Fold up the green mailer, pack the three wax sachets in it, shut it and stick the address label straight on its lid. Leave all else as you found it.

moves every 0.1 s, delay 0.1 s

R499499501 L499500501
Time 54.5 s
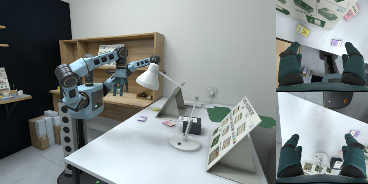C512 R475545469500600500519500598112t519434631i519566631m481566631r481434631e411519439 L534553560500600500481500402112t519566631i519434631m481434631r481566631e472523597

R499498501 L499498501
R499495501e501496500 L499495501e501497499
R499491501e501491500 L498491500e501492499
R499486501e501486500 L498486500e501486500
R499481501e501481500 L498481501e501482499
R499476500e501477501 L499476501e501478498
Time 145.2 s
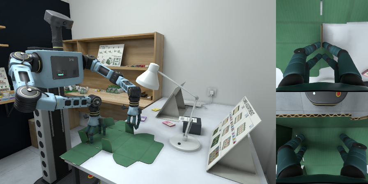C512 R437612459500600500547500588089t518448631i519553631m481552631r481448631e379542411 L494601472500600500547500588000t518507631i519491631m481493631r481507631e459534539

Lt500477485i500533476m500531477r500469477
Lt500478486i500533477m500530478r500470478
Lt500479487r500471479
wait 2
R499499499
R502490499
R521488497 L500500500
R541489495500500500500
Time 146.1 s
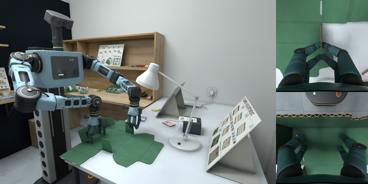C512 R437612459500600500547500588089t518448631i519553631m481552631r481448631e379542411 L495602472500600500547500588000t519505630i519492630m481495630r481505629e459535539

R556494494t500499500i500501500m500501500r500499500 L498500501
R559497493
R543501495
R523505497r500499500
R507509499
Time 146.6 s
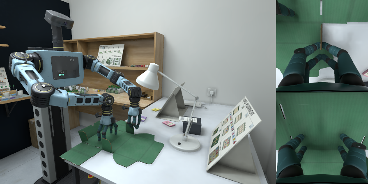C512 R457609455499600500547500588090t518447631i519553632m481553631r481448631e391539421 L495602472500600500547500588000t518505630i519492630m481495630r481505629e459534539

R501512500
R499513500
R499512500 L498499501
R499512500 L496496503500500499500
L492493505
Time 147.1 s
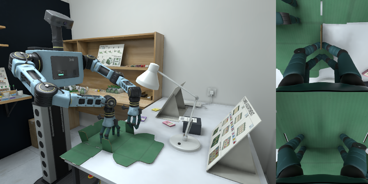C512 R459612455500600500547500588090t518447631i519553631m481553631r481447631e392539424 L494602472500600500547500588000t518505630i519492630m481495630r481505629e459534539

L489492507500500499500
L486491508499500499500
Ri500501500r500501501 L484492509499500499500
L482493510499500498500
Rt500501501 L480494510498500495500
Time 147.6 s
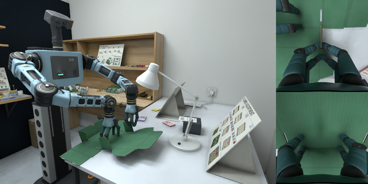C512 R459612455500600500547500588090t518446631i519552631m481553631r481446631e392539424 L491599474502600499547500588000t518505630i519492630m481495630r481505629e461535546

Rr500502501 L479495511496500491500
Rt500502501 L478497511494500487500
Ri500502500 L478499511492500484500
L477501511492501483500e497504533
L477503511491501482500e495504531
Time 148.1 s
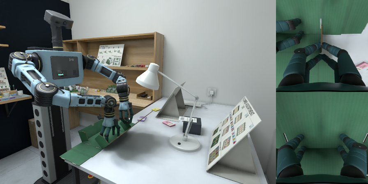C512 R459612455500600500547500588090t518446631i519552631m481553631r481446631e392539424 L483596479518598491546500589000t518505630i519492630m481495630r481505629e461538559

Rr500502501 L477506511491501482500
Rt501502501 L478508510491500483500
Rm500501501r500503501 L480509509492500484500t501480488i499533476
R498510499t501503501 L483509508493500486500
R496498500i500502501 L487508506494500489500
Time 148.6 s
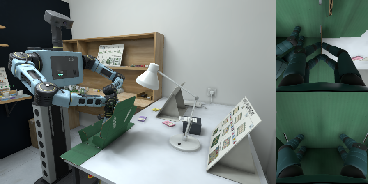C512 R459612455500600500547500588090t518446631i519553631m481553631r481446631e392539424 L475597483543588478547500588000t518505630i519492630m481495630r481505629e458540570

R493485502t500507500i500495500m500494500r500507500 L489507505495500491500
R488470504t500510500i500492500m500489500r500510500e495489482 L491507504497500494500i499533476
R482457505t500503500i500491501m500492501r500507501 L492507503498500495500i499533476
R477453505t500514499i500475499m500476499r500524498 L492507503i499533476
R476453503t500502500i500496500m500497500r500502500 L493507503i499533476
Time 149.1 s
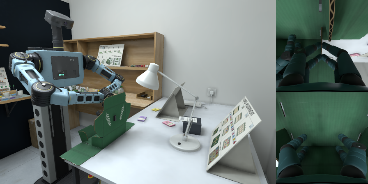C512 R456604456500600500547500588077t519455632i519547631m481546632r481455632e390537419 L471600485554579471547500588000t518505630i519492630m481495629r481505629e456543574

R474459495t500508499i500490499m500490499r500509499 Li499533476m500529479
R472466485t500496500i500507500m500507500r500492500 Li498533476
R470478473 L498505501i498533476
R470488465m500507500 Li498533476
R471498460 Li498533476
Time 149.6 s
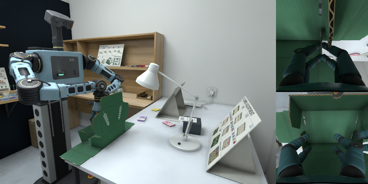C512 R446588453501600500547499588065t519459631i519540631m481539632r481461632e383532408 L470600485556578470547500588000t518505630i519492630m481496629r481505629e455544575

R473507460 Li498533476
R479521469 Li498533476
R487533480t500506500i500495500m500495500r500505500 Li498533476
R493535491t500512500i500489500m500489500r500511500 Li498533476
R497530497 Li498533476
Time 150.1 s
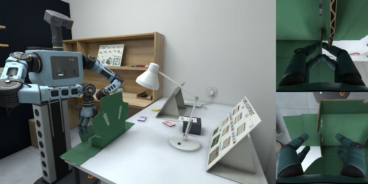C512 R435593439500600500547499588067t519458631i519542632m481542632r481458632e370533400 L470600485556578471547500589000t518505630i519492630m481496629r481505629e455544575

R499524500t500512500i500489500m500489500r500511500 Li498533476
R499521500t500505500i500495500r500506500 Li498533476
R499515500t500505500i500494500m500494500r500506500 Li498533476
Rt500501499i500498499m500498499r500502499 Li498533476
Rt500506499i500491498m500492498r500508498 Li498533476
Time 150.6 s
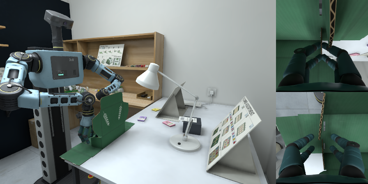C512 R435604438500600500547500588041t519473631i519529632m481529632r481471632e369536401 L470600485556578471547500589000t518505630i519492630m481496629r481505629e455544575

R500500501t500501500i500498500m500498500r500502500 Li498533476
Rt500504500i500493499m500493499r500507499 Li498533476
Rt500499500i500501500m500500501r500499500 Lt501480489i498533476
Rt500499500i500501500m500501500r500499500 Li498533476
Li498533476
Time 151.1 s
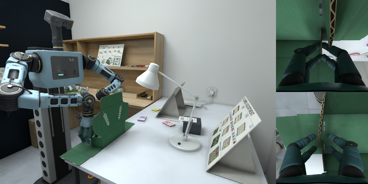C512 R435605438500600500547500588032t519476631i519524631m481524631r481476631e369537401 L470600485556578471546500589000t518505630i519492630m481496629r481505629e455544575

R499499501 Li498533476
Lt501480488i498533476
Li498533476
Li498533476
Li498533476
Li498533476
Li498533476
R499501500 Li497533476
R499503501 Li497533476
R499504501t500504500i500496500m500495500r500504500 Li497533475
Li497533475
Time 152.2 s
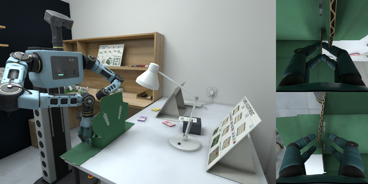C512 R435605439500600500547500588033t519475631i519525631m481525631r481476631e369537401 L470600485556578471547500589000t518505630i519492630m481496629r481505629e455544575

Rt500505500i500496500r500504500 Li497533475
Rt500504500i500496500m500495500r500504500 Li497533476
Rt500504500i500496500m500496500r500504500 Li497533476
Rt500504500i500496500m500496500r500504500 Li497533476
Rt500504500i500496500m500496500r500504500 Li497533476
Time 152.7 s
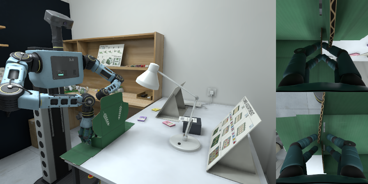C512 R435606439500600500547500588020t519482631i519519631m481518631r481482631e369537402 L470600485556578471547500589000t518505630i519492630m481496629r481505629e455544575

Rt500504500i500496500m500496500r500504500 Li497533475
Rt500504500i500496500m500496500r500504500 Li497533476
Rt500504500i500496500m500496500r500504500 Li497533476
Rt500504500i500496500m500496500r500504500 Li497533476
Rt500505500i500496500m500496500r500504500 Li497533476
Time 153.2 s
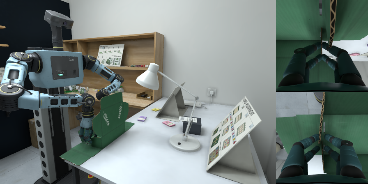C512 R435606439500600500547500588009t519488631i519513631m481513631r481487631e369537402 L470600485556578471547500589000t518505630i519492630m481496629r481505629e455544575

Rt500505500i500501500m500496500r500504500 Li497533476
Rt500505500m500496500r500504500 Lt501480489i497533476
Rt500504500m500495500r500504500 Li497533476
Rt500501500i500500501m500499500r500499500 Li497533475
Rt500503498i500493498m500494497r500505498 Li497533475
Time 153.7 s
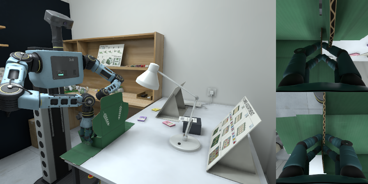C512 R435605439500600500547500588002t519495631i519513631m481509632r481492631e369537402 L470600485556578471547500589000t518505630i519492630m481496629r481505629e455544575

Rt500506496i500487495m500488494r500511494 Li497533475
Rt500509495i500484493m500484492r500516492 Li497533475
Rr500514493 Li497533475
Ri500487494m500486493 Li497533475
Li497533475
Li497533475
Li497533475
Li497533475
Li497533475
R500500501 Li497533475
R503504500 Li497533475
R505509500 Li497533475
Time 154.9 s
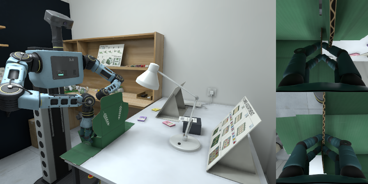C512 R435606439500600500547500588000t519496630i519510630m481507630r481493630e369537402 L470600485556578471547500589000t518505630i519493630m481496629r481505629e455544575

R507511501 Li497533475
R507514501 Li497533475
R507515502e507502505 Li497533475
R506514503m500489495 Lt501485492i498527483m500523486r500477486
R505512505 Lt500495498i499510496m500508496r500492496
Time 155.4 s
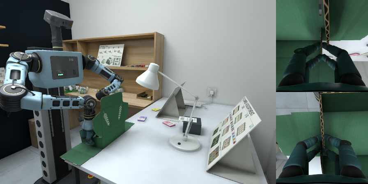C512 R437609439500600500547500588000t519496630i519510630m481505629r481491630e371538403 L470600485556578471546500589000t518505630i519493630m481496629r481505629e455544575

R504511506m500491496r500516493 Lt500501500i500499500m500499500r500501500
R504512507 Lt500503500i500497500m500497500r500503500
R503514507 Lt500504500i500495500m500494501r500505500
R502511507499499496500m500494498r500518492 Lt500518500i500482500m500478502r500518501
R499508504497499493500i500486493m500490495 Lt500527499i500477500m500466501r500530500
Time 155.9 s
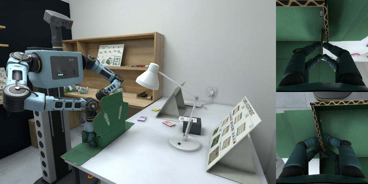C512 R439612440501600499548500588000t519495630i519509630m481504628r481490630e373539405 L469601485555578471546500589005t518510631i519488631m481492629r481510630e455544575

R498507503495499490500 Lt500521500i500481500m500473500r500524500
R497506502495500489500 L500498500500501501500t500510500m500487500r500513500
R498507502496500491500 L499491501503500505500m500499500r500503500
L498482502505500510500m500502501r500499501
L497475502507500514500
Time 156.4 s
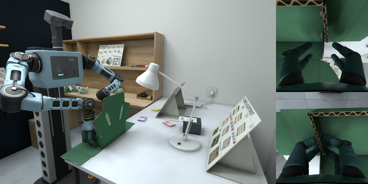C512 R439611441512599493547500588000t519495629i519509629m481505629r481491631e370539403 L469600486552581472547500588049t518533631i519468631m481466630r481534631e455544575

R499508502 L496473502508500516500
L496472502508500516500
L497472504508500515500
L501476515506500511500
L506481528503501507500
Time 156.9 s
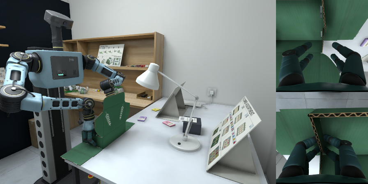C512 R439611441513599493547500589000t519495629i519509629m481505629r481491631e370539403 L467589487534592482547500588050t518533631i519467631m481467631r481533631e459539573

L506490538497502509500
L502497541492502513500
L498502541488503516500
L496503540486503517500
L496504540486504518500
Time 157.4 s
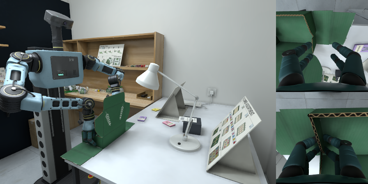C512 R439611441513599493547500589000t519495629i519509629m481505629r481491631e370539403 L468586502517595474549515586050t518533631i519467631m481467631r481533631e456531590

L496505540486504518500
L497508539486503518500
L497512537485503518500
L498519534485503518500
L499524531485503518500
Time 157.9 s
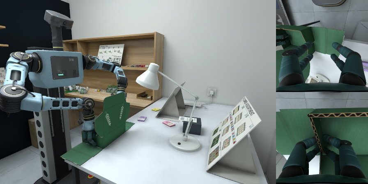C512 R439611441513599493547500589000t519495629i519509629m481505629r481491631e370539403 L466590518490589455545544578050t518533631i519467631m481467631r481533631e446518609

L500528529486503517500
L500529525487503516500
L500521517490502511500
hold
L499503503498500502500
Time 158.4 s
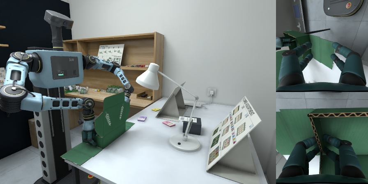C512 R439611441513599493547500589000t519495629i519509629m481505629r481491631e370539403 L465599527470576442536565567050t518533631i519467631m481467631r481533631e443517611

L499500500
hold
hold
L499515500
L497529501
L496540502501499500500
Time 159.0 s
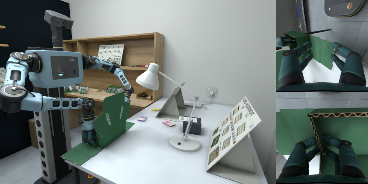C512 R439611441513599493547500589000t519495629i519509629m481505629r481491631e370539403 L465601528469574441535567565050t518533631i519467631m481467631r481533631e443518611

L495541501e504520490
L493530495
L492517488
L491506482
L490499480500499500500
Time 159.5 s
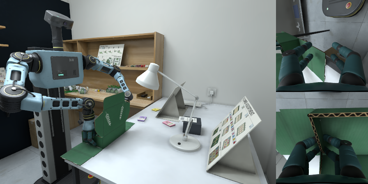C512 R439611441513599493547500589000t519495629i519509629m481505629r481491631e370539403 L463615527469574441534567566050t518533631i519467631m481467631r481533631e445526607

L493482486
L496465491
L498454492502500499500
L498451488504500498500
L494450478510501496500
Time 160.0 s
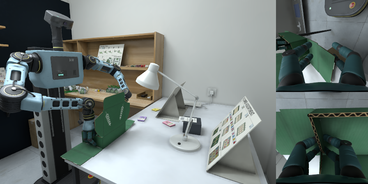C512 R439611441513599493547500589000t519495629i519509629m481505629r481491631e370539403 L460607521470575441534566567050t518533631i519467631m481467631r481533631e445523609

L490450469515501493500
L485453459519501491500
L482458452520500490500r500498499e530516463
L480467450519500490500r500496499
L480477452517500490500
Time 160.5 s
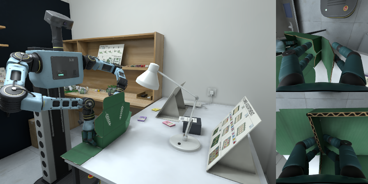C512 R439611441513599493547500588000t519495629i519509629m481505629r481491631e370539403 L455587509477588459540547578050t518533631i519467631m481467631r481536631e450522604

L482487458514500492500r500496499
L484494465511500494500
L489498477506500496500r500496500
L494499490t500502500i500498500m500498500r500498500
L502493507496500501500
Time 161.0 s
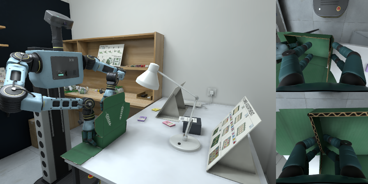C512 R439611441513599493547500588000t519495629i519509629m481505629r481491631e370539403 L448581493487596477544526586050t518533631i519467631m481467631r481534631e461530582

L509489522491500504500r500499500
L518494537488500506500
L526503546487500507500
L531511551487500507500r500500501
L534515552487500506500
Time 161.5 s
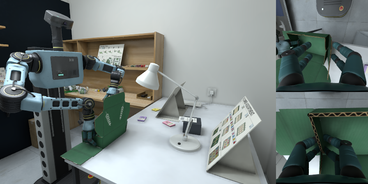C512 R439611441513599493547500588000t519495629i519509629m481505629r481491631e370539403 L453579502482592466542538582053t518535631i519465631m481465631r481533631e455524596

L535518552488500505500r500501500
L536520551490499504500
L536522550491499504500
L534522547491500504500
L523516534
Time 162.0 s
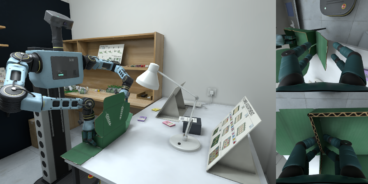C512 R439611441513599493547500588000t519495629i519509629m481505629r481491631e370539403 L468587523474583451538555574053t518535631i519465631m481465631r481534631e445514611

L512509518
hold
hold
hold
hold
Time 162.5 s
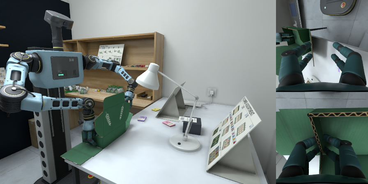C512 R439611441513599493547500588000t519495629i519509629m481505629r481491631e370539403 L474591531472580447537560571053t518535631i519465631m481465631r481534631e444514612

hold
hold
L499499499
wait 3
L500513500
L501526499
L502537499
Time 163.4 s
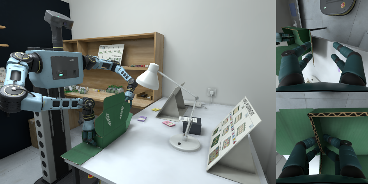C512 R439611441513599493547500588000t519495629i519509629m481505629r481491631e370539403 L474592531472580447537560571053t518535631i519465631m481465631r481534631e444514612

L501537498
L496524490
L490507480
L486487472e505498496
L484473468
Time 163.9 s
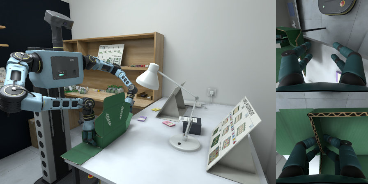C512 R439611441513599493547500588000t519495629i519509629m481505629r481491631e370539403 L474603530472580447537560571053t518535631i519465631m481465631r481534631e446521608

L482467463
L479468459
L478475456
L477482455
L479491457
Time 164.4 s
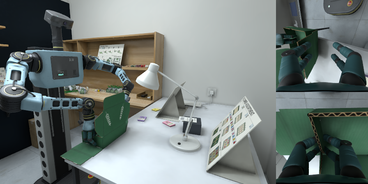C512 R439611441513599493547500588000t519495629i519509629m481505629r481491631e370539403 L465592513473581447537559572053t518535631i519465631m481465631r481534631e448521606

L480499461
L482508465
L483515468
L486521473
L488524478i500501500m500501500
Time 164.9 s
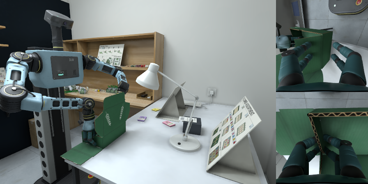C512 R439611441513599493547500588000t519495629i519509629m481505629r481491631e370539403 L457592497472580447537560571053t518535631i519465631m481466631r481534631e453528597

L492520485505501497500t500496500i500506500m500505500r500494500
L494515491511501495500t500491499i500513498m500512498r500487498
L497511494516500492500t500487498i500519496m500518496r500481496e512503477
L498509496518500491500t500500501i500499500m500498500r500502500
L498508496517500491500m500494501
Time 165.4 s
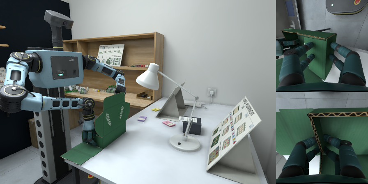C512 R439611441513599493547500588000t519495629i519509629m481505629r481491631e370539403 L454600491476586455540551576037t518527630i519474630m481474630r481527630e456533589

L498509496516500492500t500507501i500490502m500490502r500508502
L499509497515500492500t500503500i500492502m500492502r500506501
L499509498515500492500t500499500i500498501m500498501r500500501
L499512499515500492500t500493499i500508499m500508499r500492499
L500515499515500492500t500492499i500512498m500512498r500489498
